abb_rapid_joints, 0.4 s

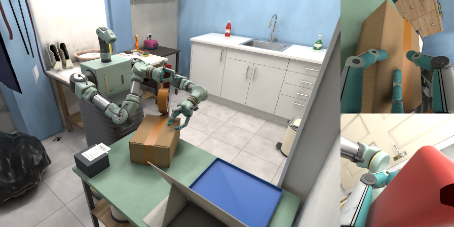R joints 70 -1 -49 122 42 -117 145, 546 96 1115, 91 40 -7, 38 -79 48, 21, tips 0 -1 136, -14 -11 92, 32 -19 84. L joints 81 15 -67 53 -76 83 -91, 626 -52 933, -8 -89 -44, -4 -44 90, 40, tips 0 28 147, 25 -14 147, -24 -14 147. Torso joints 217. Base. Camera 1230 -787 1544, -56 66 -50, 76 65 1
T_ROB_R: MoveAbsJ [69.6,-1.3,-49.0,122.3,42.1,-116.9,145.1], vmax, fine, tool0;
T_ROB_R: g_MoveTo 21.3;
T_ROB_R: Set_thumb [0.0,-0.6,136.1];
T_ROB_R: Set_index [-14.1,-11.0,92.3];
T_ROB_R: Set_middle [32.2,-19.3,84.2];
T_ROB_L: MoveAbsJ [81.2,15.5,-67.4,52.8,-76.4,82.8,-90.7], vmax, fine, tool0;
T_ROB_L: g_MoveTo 40.5;
T_ROB_L: Set_thumb [0.0,27.8,146.9];
T_ROB_L: Set_index [25.4,-14.1,147.0];
T_ROB_L: Set_middle [-24.4,-13.7,146.7];
Set_torso [217.3];
Set_base [0.0,0.0,0.0];

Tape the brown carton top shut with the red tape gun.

T_ROB_R: MoveAbsJ [71.2,0.2,-50.7,122.3,42.7,-116.6,142.3], vmax, fine, tool0;
T_ROB_R: g_MoveTo 6.5;
T_ROB_R: Set_thumb [0.0,-0.7,136.2];
T_ROB_R: Set_index [-1.0,1.1,22.5];
T_ROB_R: Set_middle [-16.9,6.7,18.4];
T_ROB_L: MoveAbsJ [80.3,15.6,-67.7,52.8,-76.8,82.6,-91.1], vmax, fine, tool0;
T_ROB_L: g_MoveTo 57.9;
T_ROB_L: Set_thumb [0.0,28.3,146.1];
T_ROB_L: Set_index [26.2,-27.2,148.0];
T_ROB_L: Set_middle [-31.4,-32.7,148.7];
